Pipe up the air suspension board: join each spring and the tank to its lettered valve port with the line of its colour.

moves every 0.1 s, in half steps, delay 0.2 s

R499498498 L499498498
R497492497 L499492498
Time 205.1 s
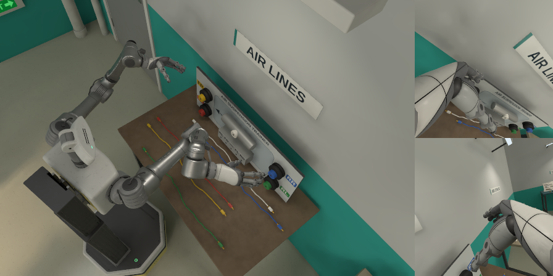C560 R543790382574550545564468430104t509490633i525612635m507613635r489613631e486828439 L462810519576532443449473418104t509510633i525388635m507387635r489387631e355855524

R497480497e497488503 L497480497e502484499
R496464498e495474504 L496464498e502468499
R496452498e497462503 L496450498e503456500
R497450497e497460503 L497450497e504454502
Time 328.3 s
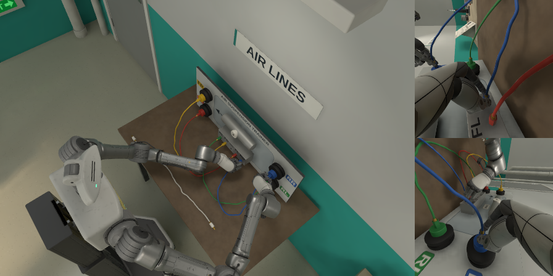C560 R575864403556557560427501568001t517538633i517561637m507549568r489547560e518840285 L545903442565558550440500580001t516463634i517440635m507452575r489456567e412878443

Lt504463482m500500497r500499497
Lt504463482m500500497r500499497
Lt504463482m500500497r500499497
Lt504463482m500500497
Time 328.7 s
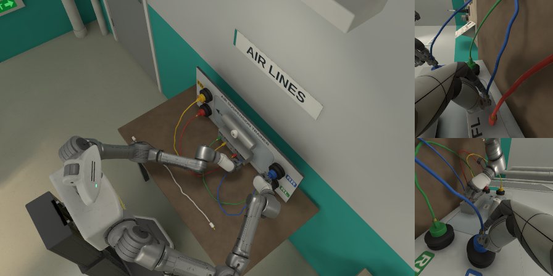C560 R575864403556557560427501568001t517538633i517561637m507549568r489547560e518840285 L545903442565558550440500580001t516463634i517440635m507452572r489456563e412878443

Lt504463482m500500497r500499498
Lt504463482m500499497
Lt504463482r500498499
Lt504463482
Rt507537480i508462479 L497498500500498500500t504463482
L499498498502494499500t504463482
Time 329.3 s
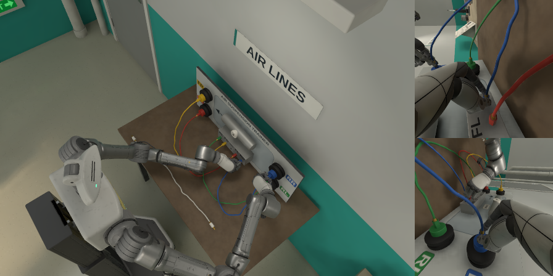C560 R575864403556557560427501568001t517538633i517561637m507549568r489547560e518840285 L545903442565558550440500580002t516463634i517440635m507451568r489454560e412878443

L500496497502490499500t504463482
Rt507536481 L502496499500492500500t504463482
L503498503500496500500t504463482
L509498508t504463482
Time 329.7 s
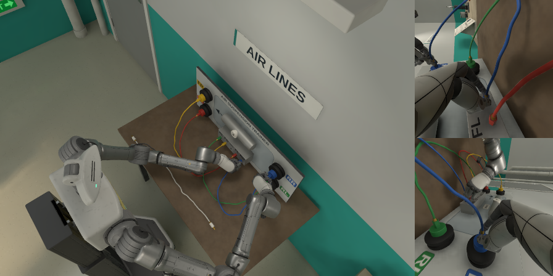C560 R575864403556557560427501568001t517538633i517561637m507549568r489547560e518840285 L545903441562557553436499576002t516463634i517440635m507451568r489453560e412879439

L514498514t504462482
L520498518t504462482
Rt507537480i508462480 L522498521t505462482
L522500521t505462481
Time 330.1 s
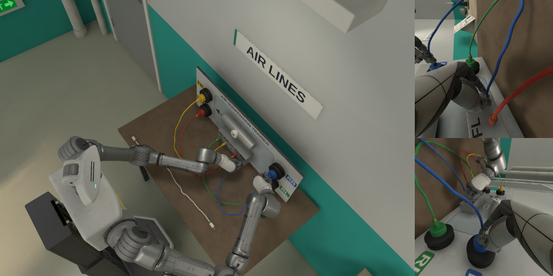C560 R575864403557557560427501568001t517538633i517561637m507549568r489547560e518840286 L546903442562558553435499576002t516464634i518441635m507451568r489453560e414878439

L517500517t505461481
Lt505461481i507533481
L511500514t505460481
L505498509t505460481
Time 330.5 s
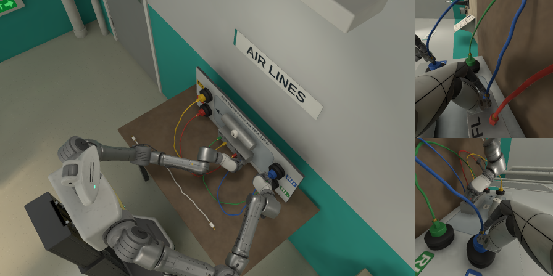C560 R575864403557557560427501568001t517538633i517562637m507549568r489547560e518840286 L547903443562558553435499576003t516465634i518442634m507451567r489453560e415877439

L499498506t505460481
L496498501t505461482e498506491
L493498498t505461482e497506490
L493498498t505461481e499502496
Lt505461481
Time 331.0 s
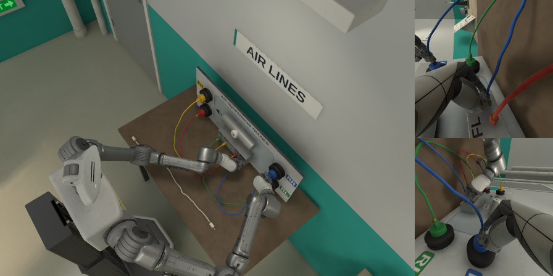C560 R575864403556557560427501568001t517539633i517562637m507549568r489547560e518840285 L547903442562557553435500576003t516465634i518442634m507451567r489453560e414879438

Lt505461481
Lt505461481i507534480
Lt505461482
L498498501t505461482
L502498506t505461482
L508498509t505461481
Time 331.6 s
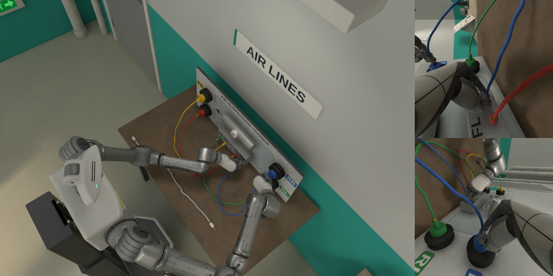C560 R575864403556557560427501568001t517539633i517562637m507549568r489547560e518840285 L547903442562557553435499576002t516465634i518441635m507451567r489453560e414879438

L511498514t505461481
L510498512t505461481
L508498509t505461482i507533481
L502498506t505461482
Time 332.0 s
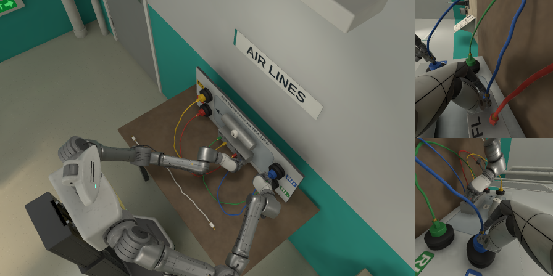C560 R575864403556557560427501568001t517539633i517562637m507549568r489547560e518840286 L547903443562558553435499576002t516465634i518442634m507451567r489453560e415878438

L498498504t505461482
L500498503t505461481
L500498503t505461481
Lt505461481
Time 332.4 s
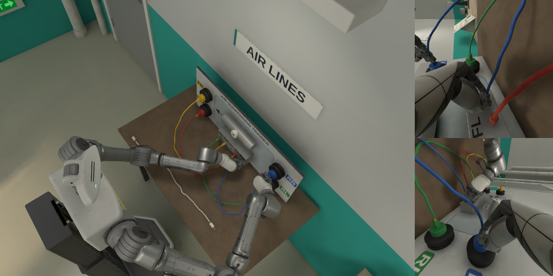C560 R575864403556557560427501568001t517539633i517562637m507549568r489547560e518840285 L547903442562557553435499576003t516465634i518442634m507451567r489453560e414878438

Lt505461481
Rt506529487i506471487 Lt503469488i505526487
Rt502510497i502490497 L498498504t501489497i502509496
R497496500t500499500i501500500 Lt500501500i500499500
R496494501i500501500 L497496505
R494492499t500499500 L494492505t500501500i499500500
R492484499i499500499 L491482502i499500500
R489476493498502501500t500498499i500501499 L487472497t500503499i500499499
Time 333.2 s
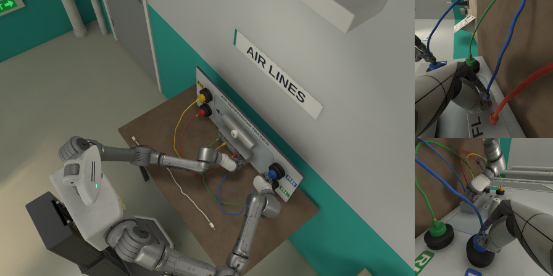C560 R575864403557557560427501568005t516537633i517565637m507549568r489547560e518840285 L547903443562557553435499576006t516467634i518438635m507451567r489453560e414879439

R489472486498508501500t499493500i499506498m500498503r500498503 L477468493500496500500t499505500i499494499m500501503r500501503e493500513
R487472477497514503500t498490501i499510499m500499503r500497507 L463470489500492500500t499507500i499488500m500501505r500503506e482504520
R489478468494524505500t498488501i499511499m500499508r500497507 L449472488501488502500t499506500i499488501m500501509r500503507e472508523
R490482459492530506500t499493501i500507500m500500504r500499507 L436474485500486500500m499500505r500502507e465510523
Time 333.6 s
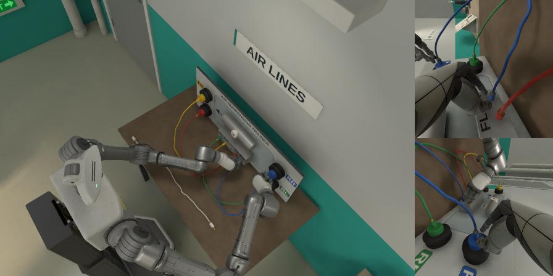C560 R574858399560559554433501574015t515529633i516571635m507548570r489544565e518836281 L540896441560557556432499573015t515472634i516430635m507452571r489455565e410879442

R487484456492534506500i500503500m500498505 L427476487502482499500m499499504e460510527
R483488454492534506500t500500501m500499504r500500503 L423480488502482499500i500499500m500500502r500500503e459510526
R478498451495534504500t500502500m500499504 L414486493500480500500m500500502r500500502e452520511
R470508447496534501500 L405490500500478500500m500500502
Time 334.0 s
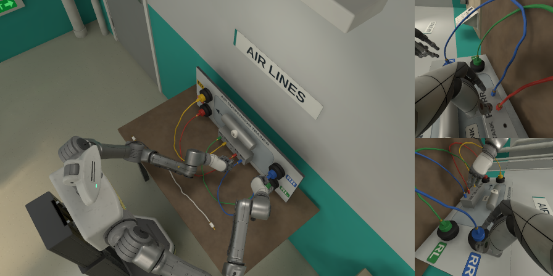C560 R572856390567564536451503587021t514524634i516576635m507546576r489544570e515834273 L527892439554557563424499566020t514475634i516425635m507452576r489457570e401882447

R461516446496532498500m500501502 L396494505503476500500m500500502
R457520447497530497500 L392496510503474500500t500499500m500500502e431544463
R454526450497530497500 L393500515501474502500m500500502e429542457
R451534455497530497500 L391504519501474502500m500500502
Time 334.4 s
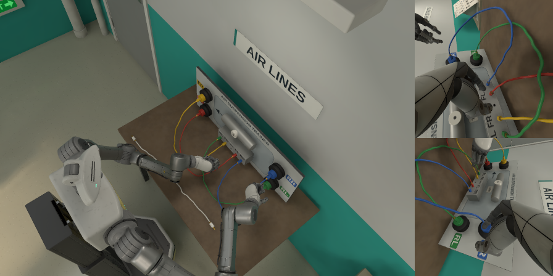C560 R565859377574565518473505596020t514526634i516576635m507547579r489544571e508841264 L505890440543556571415499552020t514475634i516424635m507453579r489457571e386890444

R450538461496528495500 L393506520503474500500
R448542462496528495500 L392508523503474500500
R447542466499528496500 L394510525501474502500
R445544467499528496500 L393512528501474502500
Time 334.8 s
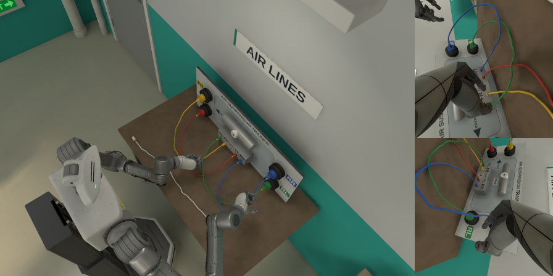C560 R555867367578563501494507600020t514526634i516576635m507547580r489544571e499853261 L481891444529556578407499536020t515474634i516424635m507453580r489457571e369897437

R446546472496526495500 L395512529503474500500
R446548475496526495500 L396514531503474500500
R445550477498526494500 L397516532501474502500
R445552480499526496500 L396518533501474502500e418496479
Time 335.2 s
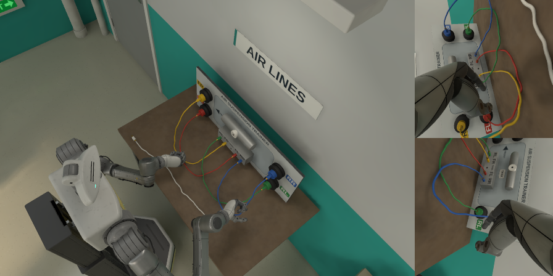C560 R542878359578560483517506598020t514526634i516576635m507547580r489544571e487868262 L455895452512556582401499516020t515474634i516424635m507453580r489457571e351899431

R443552484499526496500 L397518535503474500500e416490483
R445552486499526496500 L398518537503474500500
R446552490499526496500 L398520539501474502500
R445552493499526496500 L400522542501474502500
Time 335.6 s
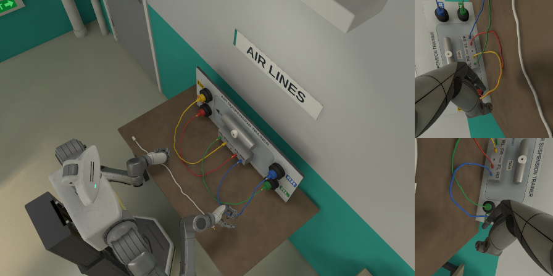C560 R531889354575557468536505593020t514526634i516576635m507547580r489544571e473881266 L433898459497555583400499497020t515474634i516424635m507453580r489457571e332897427

R446554497499526496500 L402524544503474500500
R446554503499526496500 L404524547503474500500e426470485
R448552512499528496500 L411528552503474500500e437470492
R451552522502528496500 L419532559501474502500
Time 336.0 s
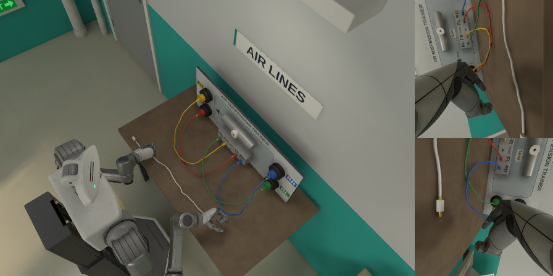C560 R520899354570555455551504586020t514526634i516576635m507547580r489544571e458891273 L414903468483555582402499481020t515474634i516424635m507453580r489457571e314891423

R455550534502526496500 L431534567501474502500
R460546540500526497500 L443536570503476500500
R469534535500522497500 L461530557503480500500
R479520525502514499500 L475522539500486500500e501498507
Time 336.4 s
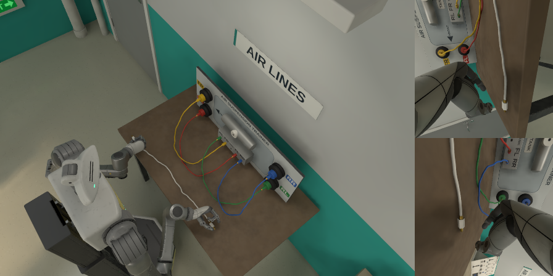C560 R509911361560553441569501572020t514526634i516576635m507547580r489544571e448899288 L397911484467554578408500461020t515474634i516424635m507453580r489457571e306887422

R489510512 L488510517500492500500
R496502501500502500500 L495500504
hold
hold
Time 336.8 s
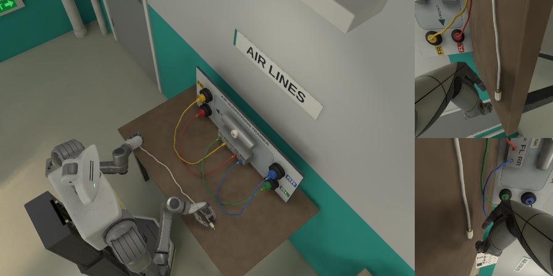C560 R507913363558553438573501569020t514526634i516576635m507547580r489544571e445901295 L394913488463554576410500456020t515474634i516424635m507453580r489457571e306887423

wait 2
R502500496 L502498496
hold
R502500496 L502498496
hold
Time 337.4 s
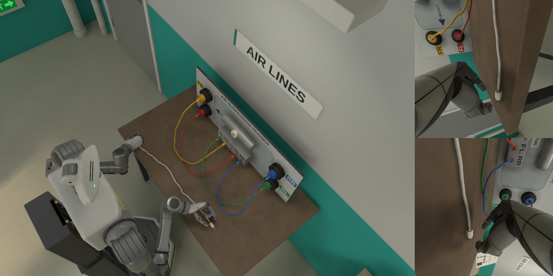C560 R507913363558553438573501569020t514526634i516576635m507547580r489544571e445900294 L395913487463554576410500456020t515474634i516424635m507453580r489457571e307887423

hold
hold
R500510500501498502500t500502500i500497500 L499510498t501498500i500503500
R501520502503496500500t501504500i500495500 L499522498500496500500t501496500i500504500
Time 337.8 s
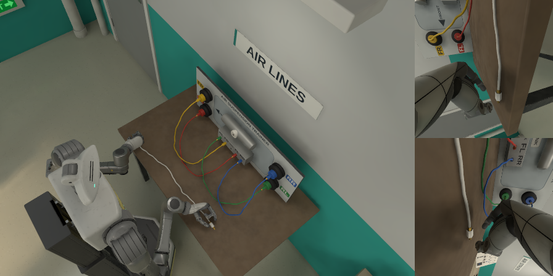C560 R508913363558553438573501569020t514526634i516576635m507547580r489544571e445900294 L395913487463553576410500456019t515474634i516424635m507453580r489457571e307887422

R503528500502494499500e506496485 L500530497i500504500
R503532500t501503500i500495500e509496485 L502532499500496500500i500504500
R502534499501498502500t500503500i500495500 L500532500t501497500i500504500
R499530498i500495500 L499530498i500504500
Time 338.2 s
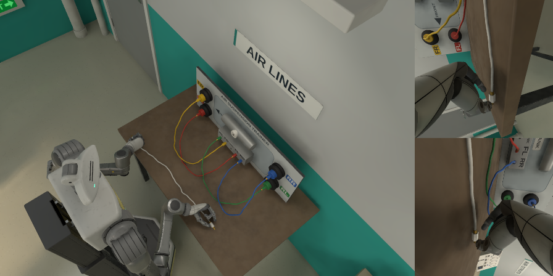C560 R508920364560554441570500571013t515530634i516571636m507547580r489544571e446900292 L395920487460553575411499454013t515470634i517429635m507453580r489457571e308888421

R499520498t500500501i500495500 L499522498i500505500
R499524498t500498500i501494500 L499524498t501497500
Ri501493499 Li501506500
R500524497i501492499 Li501507500
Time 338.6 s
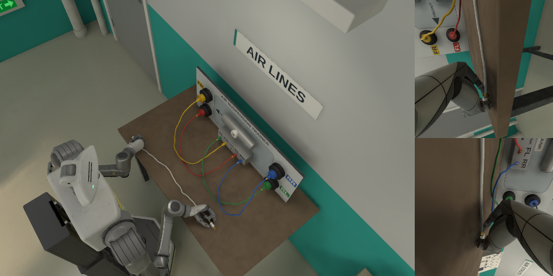C560 R508921364561553441570499572011t515531634i516569636m507547580r489544571e446899292 L395921487461552576411501454011t515469634i516431636m507453580r489457571e309889420

Ri502491499 L497524500t501496500i501508499
Lt501495500i502509499
Ri502490499 Li502511499
Ri502489499 Lt501494500
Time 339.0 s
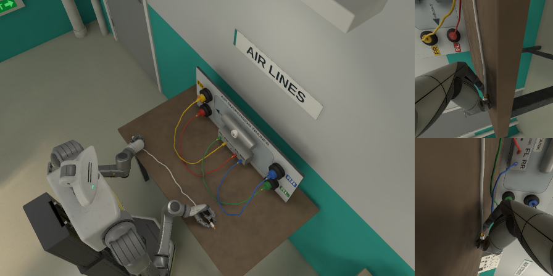C560 R508921364562553442570498572012t515530634i516567637m507547580r489544571e446900292 L395921487461552576411501454009t516468635i516433637m507453580r489457571e309889420

R499520496i502488498 L498520501i502512498
R499514496t501510498i503482494 L498516501t501493500
R500506497t503528491i507464484m500500497r500500498 L498506501t502492499
R499496498t505543480i511450470r500500497 L498496501t502487496i503517495m500500499
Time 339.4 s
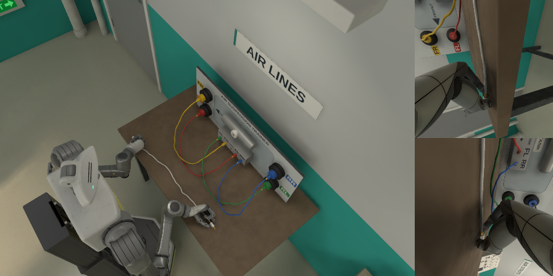C560 R508921364561553442570498572010t515531634i516566638m507547580r489544571e446900291 L395921487461552576411501454007t516467636i517436637m507453580r489457571e309889420

R494478499t505541478i512448465m500500496r500500497 L500480497t504469487i507534484m500500497r500500497
R494462502t505542477i511451467m500500497r500500497 L502462493t506454475i510548470m500500496e502498509
R494460505t504536482i509456474m500500497r500500497 L502458490t506458479i509541476r500500497e503498510
R494470502t503527488i508461480m500500497r500500497 L504468492t504465485i506533483m500500497r500500497
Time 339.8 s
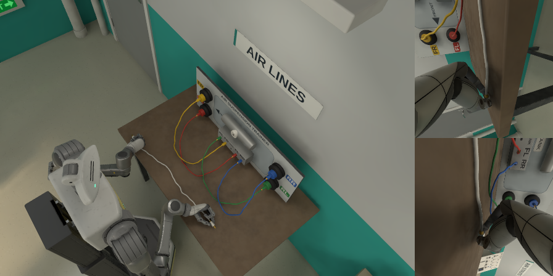C560 R508916365560554441570500571000t517539632i517563637m507547575r489544567e445900292 L396916486461553575411499454002t516465635i517441636m507453577r489457569e309889421

R496482501t501519493i506467486m500500497r500501497 Lt503475491i505526489m500500497r500500497
Rt501516494i505471488m500500497r500501497 L500494497t503474490m500500497r500500497
Rt501519493m500500497r500501497 Lt503474490m500500497r500499497
Rt502522492i504475489m500500497r500501497 Lt503474490m500500497r500499497
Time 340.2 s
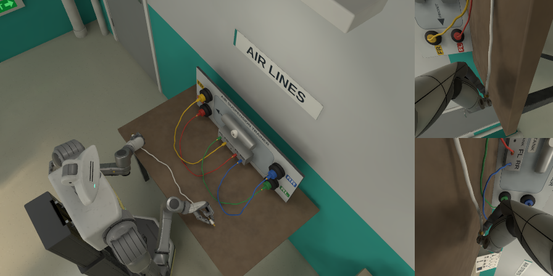C560 R507913365560555441570500571003t516535633i518560636m507547571r489545563e445901294 L396913485461554575411499454002t516465635i517440637m507452574r489456565e310889421

Rt502522492i504476490m500500497 Lt503475490i505527488m500500497r500499497
R499498498500498500500t502522492i503477490m500501498r500501498 L502498499t503475491i505526489m500500497r500499497
R493486501500494500500t502520493r500501499 L512490498497506500500t503476491i505525489m500500497
R483470504500488503500t502519493i503478491 L525478495496512501500t502477492i504524490m500499498r500499499
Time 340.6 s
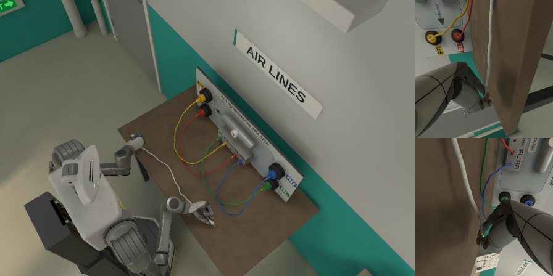C560 R507912365560554442569500572003t516535633i519560637m507548568r489546560e445900294 L397913486461554575411499454003t516465635i517440637m507452570r489455561e310889421

R472448510501478507500t502519493i501479491e510496490 L545460495496522501500t502477492i504523491m500499498r500499499
R464432519502470509500t503519494i502480492e516496495 L560446495493530501500t503477492i504522491
R468430537502468509500t503521493i501478491e520498515 L567440494490532500500t503476492i503524490
R475436551500466510500t504524491i495475488e526500535 L570438497488534502500t503472489i504528487
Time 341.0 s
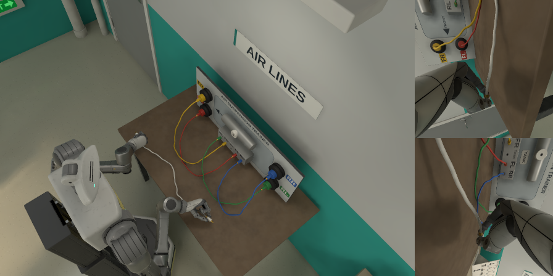C560 R502902368566557452558503582002t516535633i527558636m507548568r489546560e447900292 L406905485472556578405497468003t516465635i519440637m507451568r489454560e313889429

R483444565500466510500t505528489i503471486e535500549 L570436500488534502500t504468487i506531485
R490452573500466510500t506531487i506469484 L568434501490536500500t505465485i507534483
R499462578500464510500t506535484i506465481 L567434500490536500500t505461482i507537479
R505470581502464509500t507538481i508463479 L570432500490534500500t506458480i509540477
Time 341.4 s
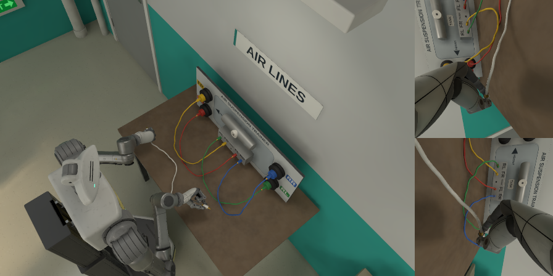C560 R498890385572563472531507595003t516535633i517559636m507548568r489546560e454900302 L424890485494563578400494497003t516465635i517441636m507451567r489454560e321886446

R507478582503464510500t507538481 L571434502490534500500t506459480
R513484582502464512500t507537481 L571436502488534502500t506459480
R516490583502466512500t507536482 L569438503488534502500t506459480
R519496583503466510500 L572440503490536500500t506459480
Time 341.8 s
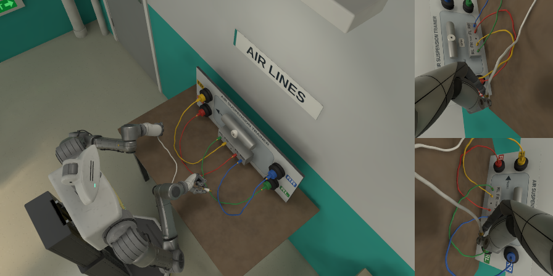C560 R500885405572569491504508600002t516536633i517559636m507548568r489546560e464897314 L441877485512568572403493523002t516465635i517441636m507451567r489454560e333878465

R523500582503464510500 L572446503490536500500t506459480
R527504581503464510500 L573454505488534502500t506459480
R530510581504464512500 L575466506487534500500t506459480
R533514579503464513500 L576478508487536500500t506459480
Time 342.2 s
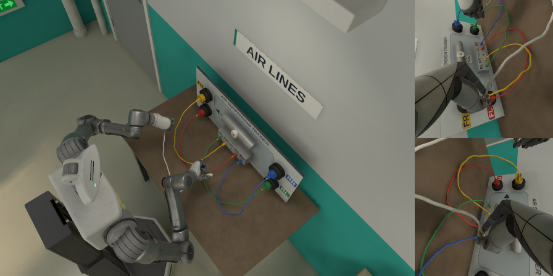C560 R505886424567574510478506597002t516536633i517559636m507548568r489546560e475891322 L457866486528574561412494548002t516465635i517441636m507451567r489454560e345866480

R535520577502464512500 L576496508489534499500t506459480
R537526573503464510500 L573516510490534500500t506459480
R542530567503466510500 L564544509490534500500t506459480
R546532560503468510500 L553564511490532500500t506459480e534500501
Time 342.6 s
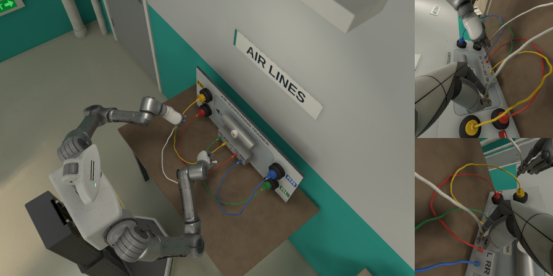C560 R511891440557578525455504589002t516536633i517559636m507548568r489546560e487883328 L472867487540578548426497567002t516465635i517441636m507451567r489454560e355857487

R546532550503472510500 L541572513490526500500t506459480
R543528543504478507500 L534566513492520499500t506459480
R537520532502488506500i508464480 L530544514496512498500t506459480
R532510520500494503500 L525520515500506500500t506459480
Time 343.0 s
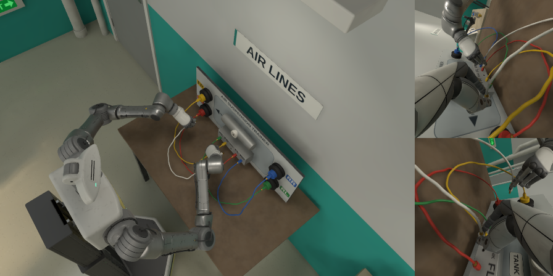C560 R520897454546581537437500578002t516536633i517559636m507548568r489546560e497874334 L483881490548581534441501581002t516465635i517441636m507451567r489454560e361857487

R523502512 L519506510t506459480
R515500506t507534485i507467483 L512500506t506463483i508537480
Rt506526489i505474488m500501499r500501499 L504498502500500500500t504469488i506530486r500499499
Rt506519493i503482493m500501498 Lt503477492i504522491m500499499
